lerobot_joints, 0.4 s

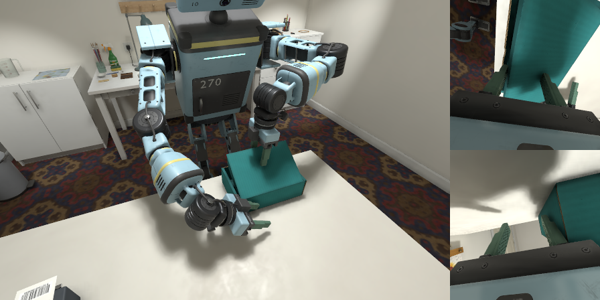R joints 89 18 -84 36 -40 64 -97, 633 -78 837, -1 85 -53, -100 -1 0, 59. L joints 114 13 -99 90 -87 77 -13, 481 -11 936, 1 -9 -100, 100 0 1, 61. Torso joints 443. Base. Camera 954 -304 1391, -74 27 -62, 36 93 -2
{"right_j1.pos": 88.7, "right_j2.pos": 17.6, "right_j3.pos": -83.7, "right_j4.pos": 36.4, "right_j5.pos": -40.1, "right_j6.pos": 64.2, "right_j7.pos": -96.8, "right_grip.pos": 54, "left_j1.pos": 114.3, "left_j2.pos": 12.9, "left_j3.pos": -98.6, "left_j4.pos": 90.2, "left_j5.pos": -87.2, "left_j6.pos": 76.7, "left_j7.pos": -13.1, "left_grip.pos": 55, "t1.pos": 443.5, "forward.pos": 0.0, "left.pos": 0.0, "turn_left.pos": 0.0}

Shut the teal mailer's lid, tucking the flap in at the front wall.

{"right_j1.pos": 88.7, "right_j2.pos": 17.9, "right_j3.pos": -83.6, "right_j4.pos": 36.5, "right_j5.pos": -40.1, "right_j6.pos": 64.5, "right_j7.pos": -96.9, "right_grip.pos": 54, "left_j1.pos": 115.4, "left_j2.pos": 13.9, "left_j3.pos": -106.3, "left_j4.pos": 106.1, "left_j5.pos": -111.6, "left_j6.pos": 70.7, "left_j7.pos": 7.2, "left_grip.pos": 55, "t1.pos": 443.4, "forward.pos": 0.2, "left.pos": 0.0, "turn_left.pos": 0.0}
